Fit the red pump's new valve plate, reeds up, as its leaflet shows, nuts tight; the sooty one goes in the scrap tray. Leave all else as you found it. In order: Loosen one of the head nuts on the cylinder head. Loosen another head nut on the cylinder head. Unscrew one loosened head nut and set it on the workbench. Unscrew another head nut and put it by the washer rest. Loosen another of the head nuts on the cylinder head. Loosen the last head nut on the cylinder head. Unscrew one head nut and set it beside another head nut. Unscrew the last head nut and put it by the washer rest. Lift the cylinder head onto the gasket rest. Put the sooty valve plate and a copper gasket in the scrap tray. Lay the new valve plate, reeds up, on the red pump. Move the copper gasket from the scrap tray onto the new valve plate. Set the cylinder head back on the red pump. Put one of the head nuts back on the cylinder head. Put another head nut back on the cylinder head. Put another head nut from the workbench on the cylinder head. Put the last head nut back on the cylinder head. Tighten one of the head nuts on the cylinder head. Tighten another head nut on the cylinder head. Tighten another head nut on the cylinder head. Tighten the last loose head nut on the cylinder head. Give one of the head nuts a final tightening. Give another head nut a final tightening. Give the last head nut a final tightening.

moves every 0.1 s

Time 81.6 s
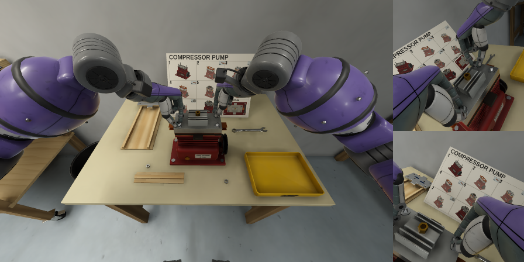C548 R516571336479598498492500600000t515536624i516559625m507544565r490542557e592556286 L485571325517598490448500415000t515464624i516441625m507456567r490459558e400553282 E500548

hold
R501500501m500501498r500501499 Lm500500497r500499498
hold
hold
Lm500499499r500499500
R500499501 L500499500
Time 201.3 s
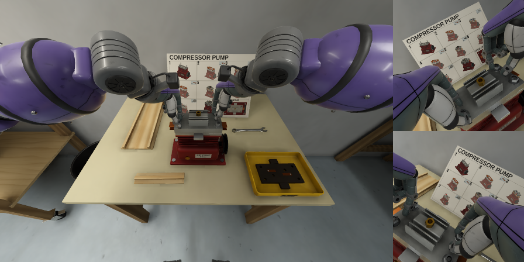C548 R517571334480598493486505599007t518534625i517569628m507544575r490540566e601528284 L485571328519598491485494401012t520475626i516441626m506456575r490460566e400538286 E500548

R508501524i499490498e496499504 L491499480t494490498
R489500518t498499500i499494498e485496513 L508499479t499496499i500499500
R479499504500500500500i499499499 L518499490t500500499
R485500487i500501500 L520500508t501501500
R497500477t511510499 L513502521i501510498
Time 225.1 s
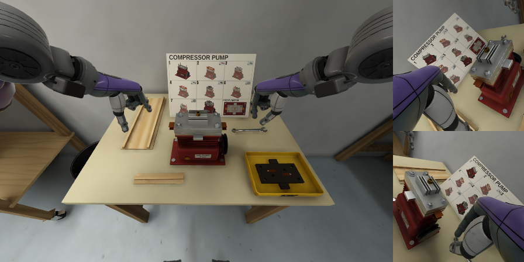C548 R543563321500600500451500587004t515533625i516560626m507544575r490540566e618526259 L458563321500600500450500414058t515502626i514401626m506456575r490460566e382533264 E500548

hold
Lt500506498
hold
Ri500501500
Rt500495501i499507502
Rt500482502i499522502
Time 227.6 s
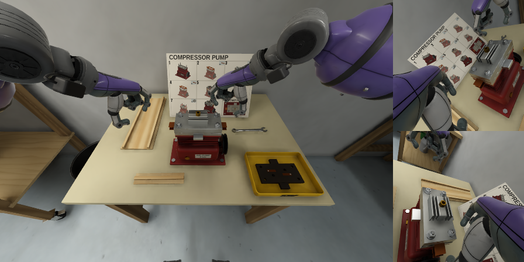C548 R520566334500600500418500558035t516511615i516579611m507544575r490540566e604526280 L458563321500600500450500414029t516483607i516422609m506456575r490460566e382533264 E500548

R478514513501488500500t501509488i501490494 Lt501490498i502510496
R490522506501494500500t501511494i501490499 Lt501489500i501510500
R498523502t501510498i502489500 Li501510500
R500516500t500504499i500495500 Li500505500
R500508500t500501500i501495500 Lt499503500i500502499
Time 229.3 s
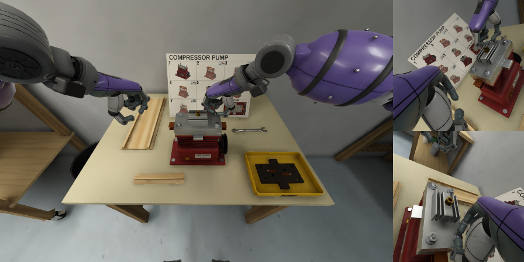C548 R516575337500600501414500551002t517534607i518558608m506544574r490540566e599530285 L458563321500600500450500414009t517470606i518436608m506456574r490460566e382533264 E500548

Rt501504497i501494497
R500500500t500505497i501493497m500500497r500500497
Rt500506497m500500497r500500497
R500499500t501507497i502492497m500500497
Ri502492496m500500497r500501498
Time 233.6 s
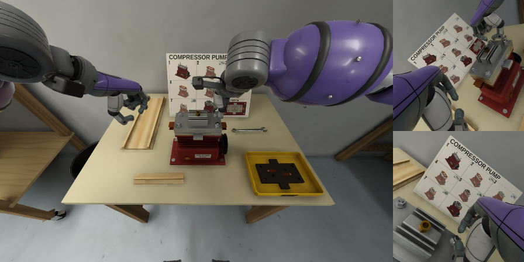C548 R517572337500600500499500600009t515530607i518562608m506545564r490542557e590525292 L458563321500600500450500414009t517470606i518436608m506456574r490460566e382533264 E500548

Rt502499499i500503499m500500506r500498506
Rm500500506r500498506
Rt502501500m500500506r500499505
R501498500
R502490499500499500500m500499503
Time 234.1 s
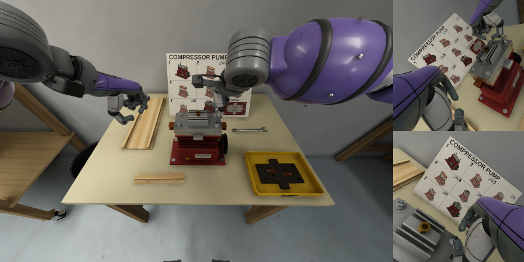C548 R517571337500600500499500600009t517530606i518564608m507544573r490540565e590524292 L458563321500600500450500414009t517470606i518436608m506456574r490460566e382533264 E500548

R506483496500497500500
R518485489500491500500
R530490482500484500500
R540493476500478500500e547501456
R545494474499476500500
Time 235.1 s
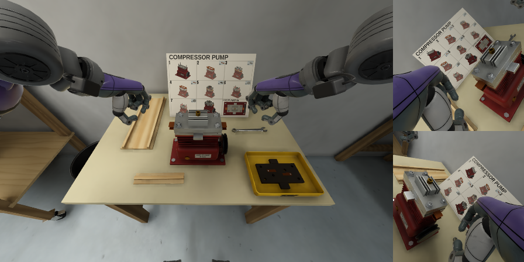C548 R543563320500600501451499587008t517530606i518564608m507543574r490540565e618526260 L461563321500600500462500408009t517470606i518436608m506456574r490460566e384532267 E500548

L513501501500477500500
L515502502500473500500
L518502502500469500500
L519502502500467500500e538493540
L520502502500466501500e539483538
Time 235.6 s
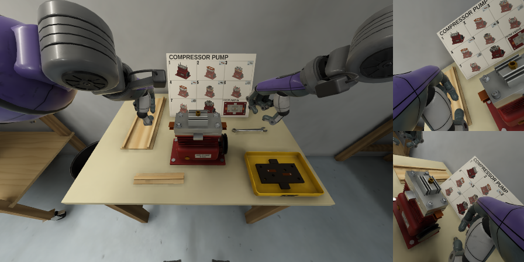C548 R543563320500600500450500587008t517530606i518564608m507543574r490540565e618526259 L469564322501600500514500401009t517470606i518436608m506456574r490460566e397530283 E500548

L519502503500467501500e543473533
L519502503500466500500e544466528
Re500501501 L519502502500467500500e545465522
L519502502500467500500e546465517
L518501503500468500500e545468512
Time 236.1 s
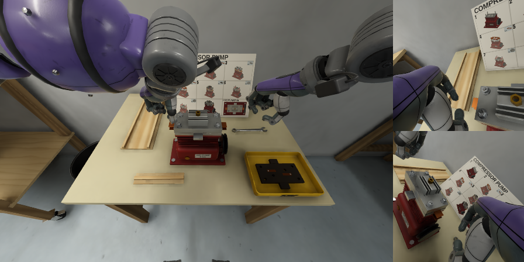C548 R543563320500600500450500587008t517530606i518564608m507543574r490540565e618526259 L479565324500600500568500426009t517470606i518436608m506456574r490460566e420514297 E500548

L517501503500469500500e544471508
L514502502500473500500e539475504
L511504501500478500500e531477500
L507513500500486500500e522487500
L505520500500493500500e516494501
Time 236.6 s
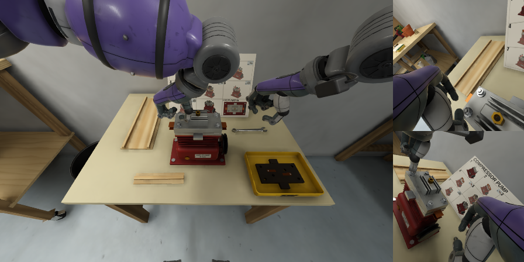C548 R543563320500600500450500587008t517530606i518564608m507543574r490540565e618526260 L485569324500600500591500458009t517470606i518436608m506456574r490460566e437502299 E500548

L502521501e510498501
R500500500 L501515501t500497500i500503500e504498500
L500509500t500495500i500505500
hold
Li501505500
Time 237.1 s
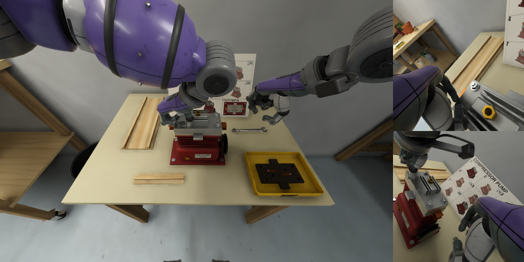C548 R543563320500600500450500587008t517530606i518564608m507543574r490540565e618526259 L486575324500600500591500459003t517466606i518440608m506457574r490460566e441502299 E500548

Lt500502500i501505500
Li500501499
Lt501496497i501505496m500500498r500500499
Lt501489494i502511493m500500497r500500497
Lt502487494i503512493m500500497
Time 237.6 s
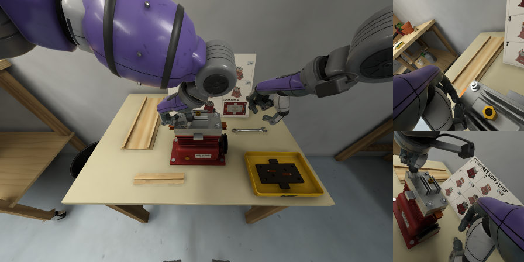C548 R543563320500600500450500587008t517530606i518564608m507543574r490540565e618526259 L485575324500600500591500459002t518466606i519442607m506456572r490460564e441502299 E500548

Lt502488493m500500497r500500497
Lt502486492i501515491m500500497r500500497
Lt502485492m500500497
Lt503489495i495511494m500500497r500500497
Lt504488494i500513492m500500497r500500497
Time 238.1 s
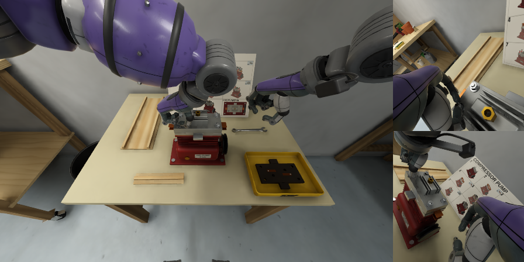C548 R543563320500600500450500587008t517530606i518564608m507543574r490540565e618526259 L486574325500600500591500459001t516465606i520442608m506456568r490459560e441502299 E500548

L500500498t505486492i501515491m500500497
Lt504485491i502516490m500500497r500499497
Lm500500497
Lm500499498
Lr500499499
L500501499500502500500
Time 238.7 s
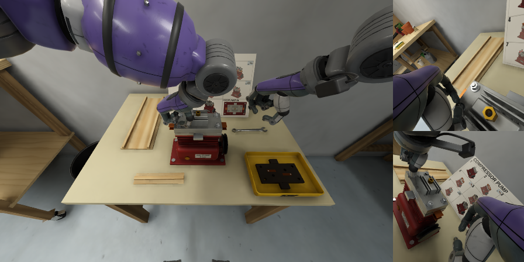C548 R543563320500600500450500587008t517530606i518564608m507543574r490540565e618526259 L485574325500600500591500459002t517465606i519442608m506456563r490458556e440502299 E500548

L500501499500512500500
L500501499500522500500
L500501500500527500500
L500501500500528500500e481496494
L500501500500529500500
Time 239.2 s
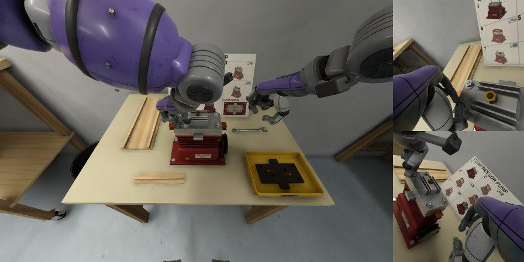C548 R543563320500600500450500587008t517530606i518564608m507543574r490540565e618526259 L485574325500600500570500429002t519466606i518442608m506455563r490458556e434501297 E500548

L501501500500529500500
L501501500500530500500
L501501500500530500500e475500490
L501501500500530500500
L502501500500527500500
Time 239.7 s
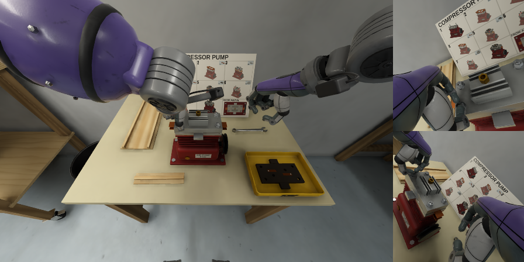C548 R543563320500600500450500587008t517530606i518564608m507543574r490540565e618526259 L485574325500600501525501403003t521466607i518442609m506455563r490458556e421500292 E500548

L502501500500517500500
Lt498488493i503513492r500499500
L501501499499500500500t499496498i501505498r500499500
L501500499499497500500t500501500i500499500r500501500
L501499499r500501500
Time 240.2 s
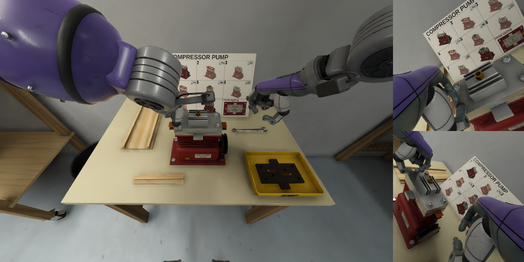C548 R543563320500600500450500587008t517530606i518564608m507543574r490540565e618526259 L485574325500600500512500401003t521466607i518441609m506455563r490457556e417501291 E500548

L501498499t500503501i500498500
L500494500t500504500i499497500
L500492500t500505500i499496499
L500494500t499502499i500496499m500501504r500501504
Lt497500500m500500506r500501505
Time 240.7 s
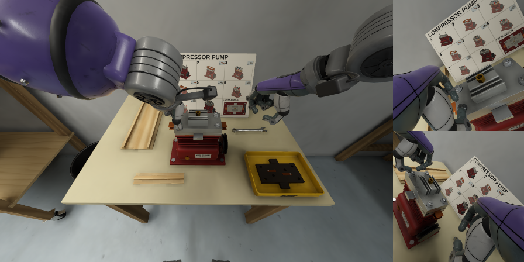C548 R543563320500600500450500587008t517530606i518564608m507543574r490540565e618526259 L485572325500600500513500401010t521471607i518437608m506456564r490458557e417500290 E500548

Lm500500506r500501507
Lt497499500m500500506r500501506
L500500500500499500500m500501505
L500500500500496500500t499500500r500500503
L500500500500493500500m500500502e507495502
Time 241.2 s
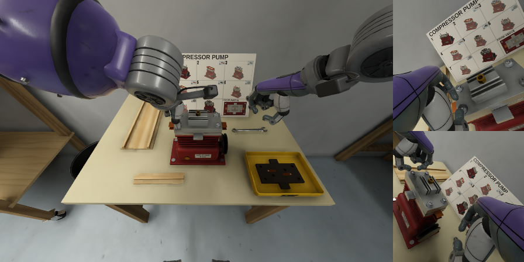C548 R543563320500600500450500587008t517530606i518564608m507543574r490540565e618526259 L485571325500600500516500401009t518470606i518435608m506457573r490460565e418500291 E500548

L500500500500487500500i500501500
L500500500500481500500
L500500500500476500500
L500500500500473500500e524497508
L500501500500476500500
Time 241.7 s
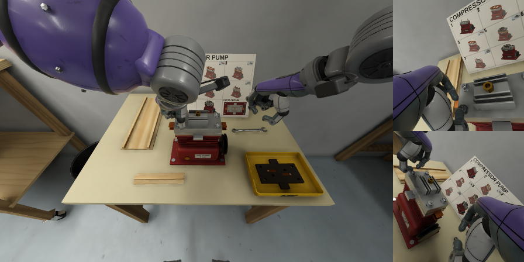C548 R543563320500600500450500587008t517530606i518564608m507543574r490540565e618526259 L485572325501600500549500413009t518470607i518436608m506456574r490460566e427498294 E500548

L500502500500481501500
L500506500500490501500
L500511500500496500500t500497500i500503500
L500508500t500495500i500505500
L500503500
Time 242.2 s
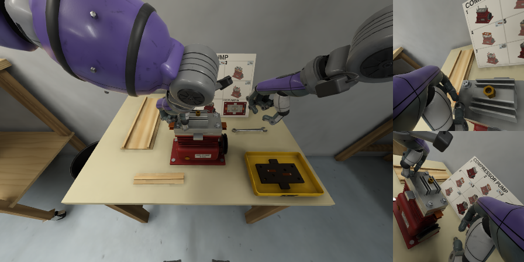C548 R543563320500600500450500587008t517530606i518564608m507543574r490540565e618526259 L485575325500600500564500423005t518468607i518439608m506456574r490460566e432500296 E500548

Li501505500
Lt500502500i501505500
Lt500503500i500503500
Lt500498498i500504498m500500499r500500499
Li500503497m500500498r500500498
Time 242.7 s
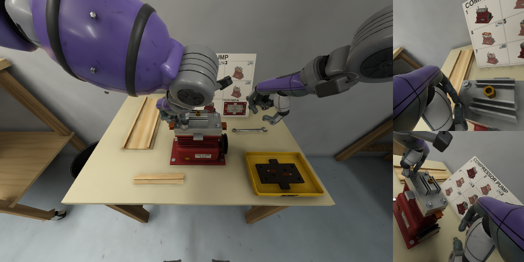C548 R543563320500600500450500587008t517530606i518564608m507543574r490540565e618526259 L485575325500600500564500423002t518467606i518443608m506456573r490459565e432500296 E500548

Lt500494498i501505497m500500497r500500497
Li501506497m500500497r500500497
Lt500494498i501507497m500500497
Li502508496r500499498
Lt501493497m500500498
Li502509495r500499498
L500500500t500492496i501510495m500500498
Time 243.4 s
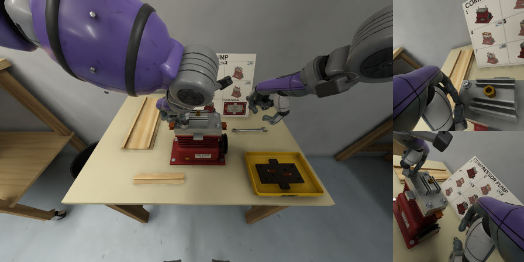C548 R543563320500600500450500587008t517530606i518564608m507543574r490540565e618526259 L485575325500600500564500423002t518466606i519443609m507456568r490458561e432500296 E500548

hold
Lt501490495i502511494r500500499
hold
Lt501489494i502512493m500500499r500500499
hold
Lt501488493i501512492m500499498r500500499
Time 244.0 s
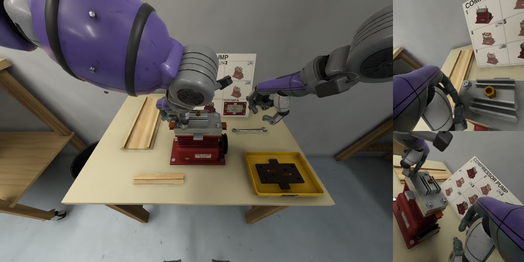C548 R543563320500600500450500587008t517530606i518564608m507543574r490540565e618526259 L485574325500600500564500423002t517466607i518443609m507456567r490458559e432500296 E500548

L500500499
Lt502486492i503514491r500499498
hold
hold
Lt502485491i503515490m500500499
hold
Lt502484490i503516489m500500498r499500499
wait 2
L500499500500511500500
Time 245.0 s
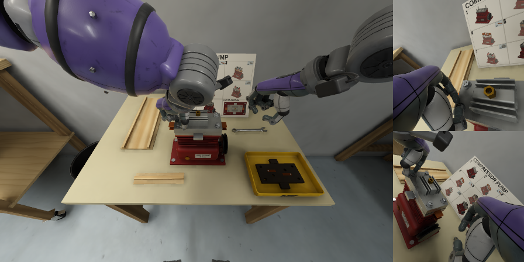C548 R543563320500600500450500587008t517530606i518564608m507543574r490540565e618526259 L485574325500600500563500422002t518466607i519443609m507455563r489457556e432500296 E500548

L500499500500522500500e483497493
L500499500500527500500
L500500500500527500500
L501500500500528500500
L501500500500526500500e477502490
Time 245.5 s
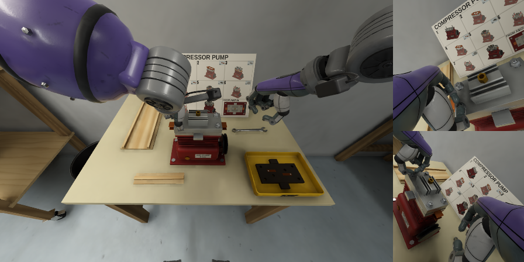C548 R543563320500600500450500587008t517530606i518564608m507543574r490540565e618526259 L485574325500600500520500402003t521467607i518443609m507455563r489457556e421501292 E500548

L501500500500517500500
Lt498487493i503513492
L501500499500499500500t499495498i501505498
L500499499500496500500t499501500i500499500
L500498499t500502500
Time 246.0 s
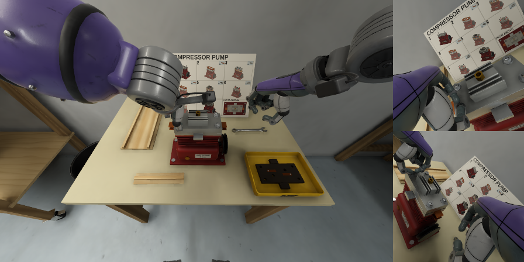C548 R543563320500600500450500587008t517530606i518564608m507543574r490540565e618526259 L485574325500600500513500401003t522467607i518442609m507455563r489457556e417500291 E500548

L500497499t500503500i500498499
L500494500t500504500i500497500
L500492500t499505500i499494499m500500502r500501501
L500494500t498502500m500501506r500501505
Lt497500500r501502506
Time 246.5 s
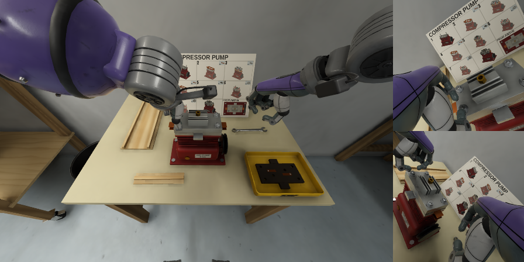C548 R543563320500600500450500587008t517530606i518564608m507543574r490540565e618526259 L485571325500600500513500401011t520472607i518436608m507456567r489458559e417499290 E500548

Li500499500m500500506r501502506
Lt498499500m500500506r501501505
L500499501i500501500
L498492500r500500502
L495484499500502500500
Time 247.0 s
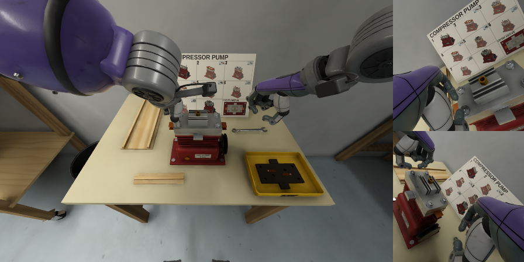C548 R543563320500600500450500587008t517530606i518564608m507543574r490540565e618526259 L485569325500600500513500401009t518471607i518436608m507456574r490460565e417499289 E500548

L487485497500509500500
L479491497500516500500r500500501
L469495496500522500500e449522471
R498500500 L463495495500526500500
R491501501500502500500 L461495494499527500500
